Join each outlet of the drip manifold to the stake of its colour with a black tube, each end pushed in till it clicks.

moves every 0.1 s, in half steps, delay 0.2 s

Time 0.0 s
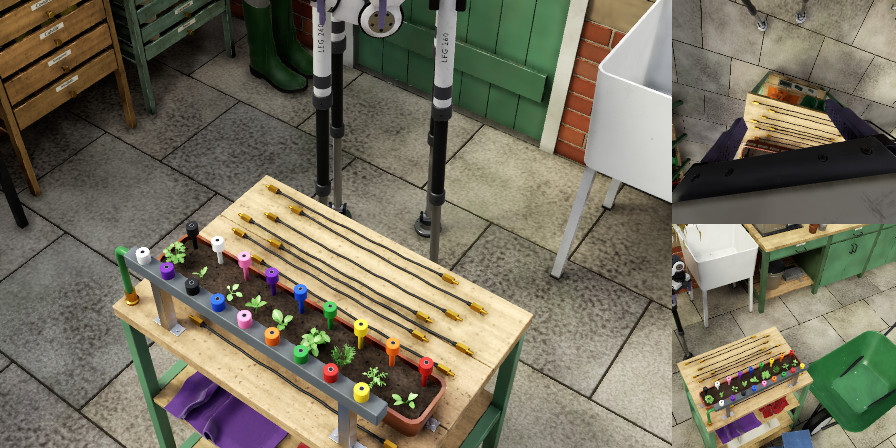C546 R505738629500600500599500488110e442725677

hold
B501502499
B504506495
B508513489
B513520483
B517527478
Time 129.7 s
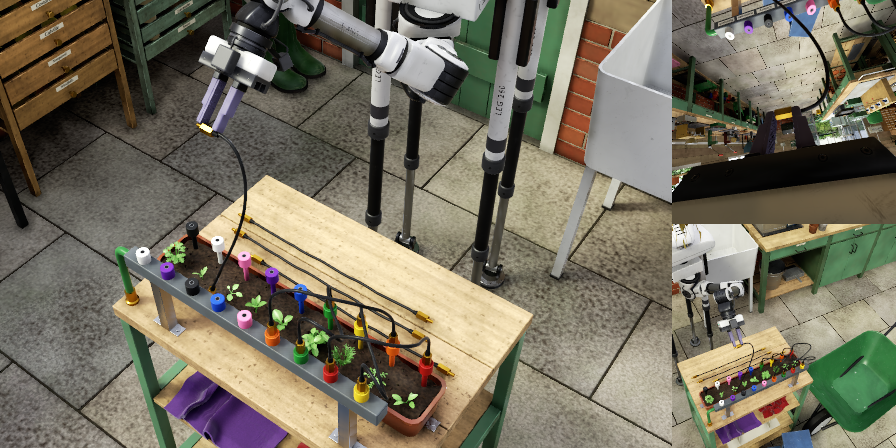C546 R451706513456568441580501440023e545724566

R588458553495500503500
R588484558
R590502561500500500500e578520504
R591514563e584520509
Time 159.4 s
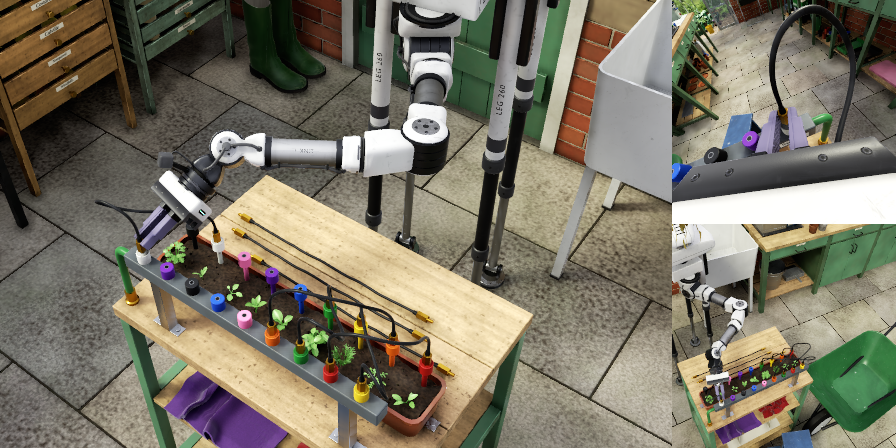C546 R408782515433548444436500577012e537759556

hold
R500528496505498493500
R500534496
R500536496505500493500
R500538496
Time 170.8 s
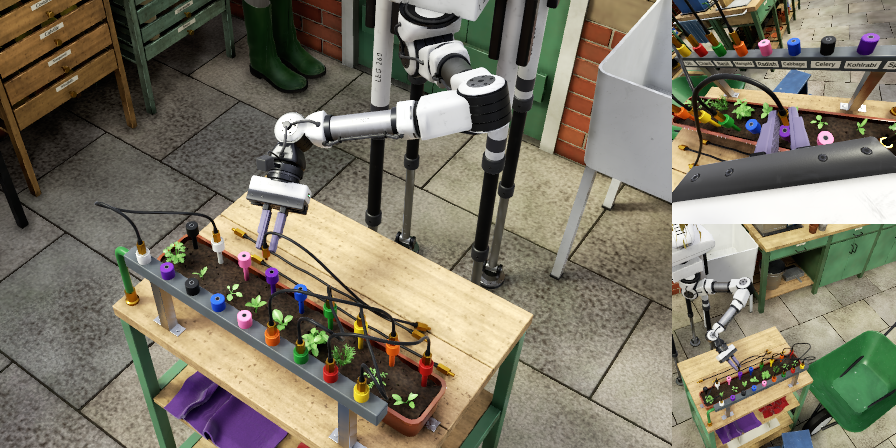C546 R463791518477550417403500526014e564739561

R501500502500500500500
hold
hold
hold
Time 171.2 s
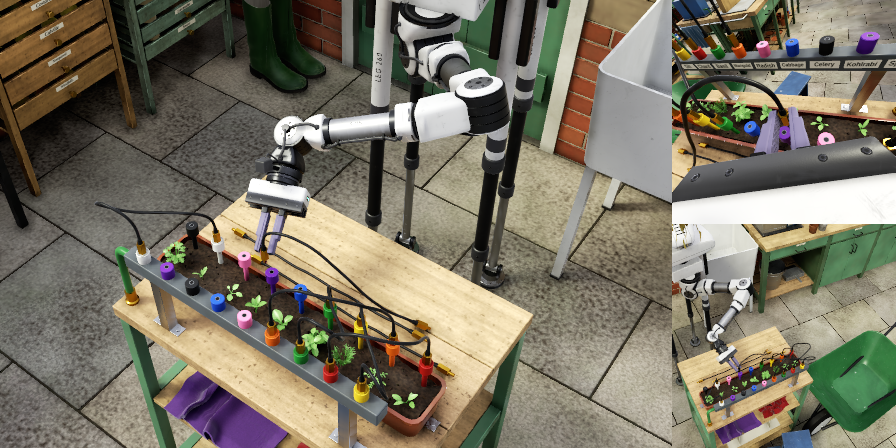C546 R463792518477550416403500526014e564739561

hold
hold
R511516503
R521530504
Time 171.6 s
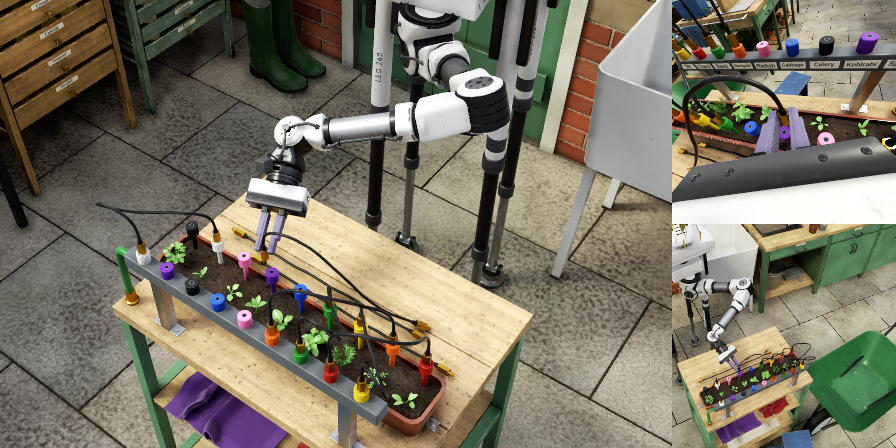C546 R463792518477550416403500526014e564739561

R519532501
R506522494
R499516494502500499500e499502498
R499512494
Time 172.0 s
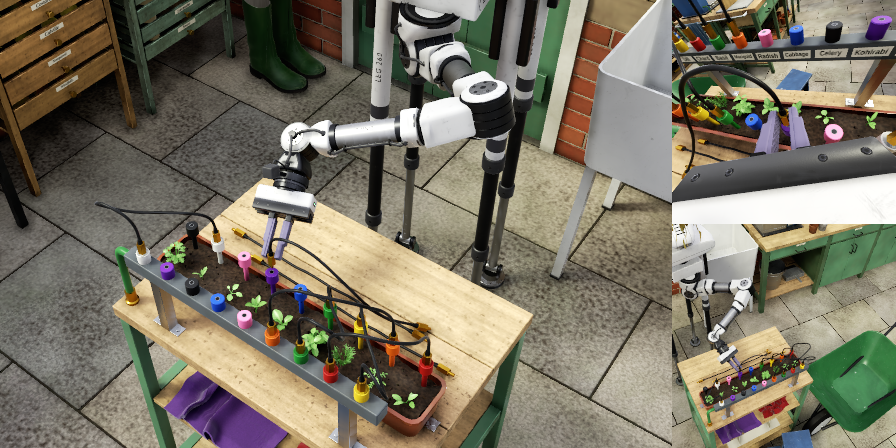C546 R466797518477550416403500526014e566742561

R500508496
R500510496
R501516497502500499500
R501522497504500500500
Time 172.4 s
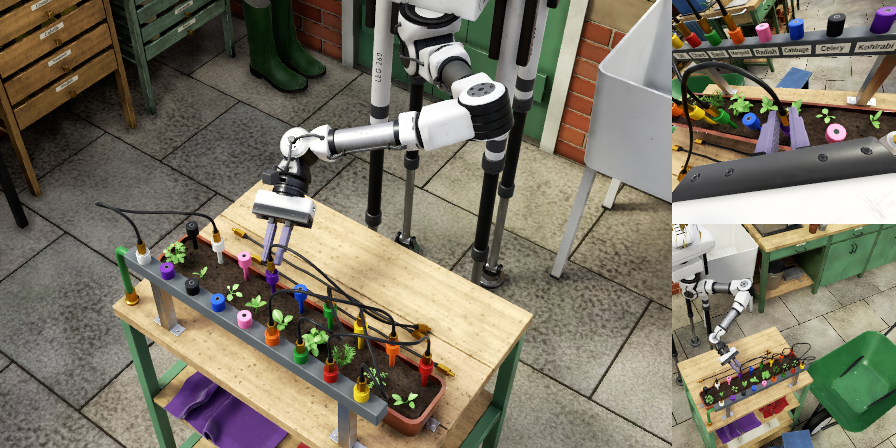C546 R466799518477551417403500526014e565742561

R501522497
hold
hold
hold
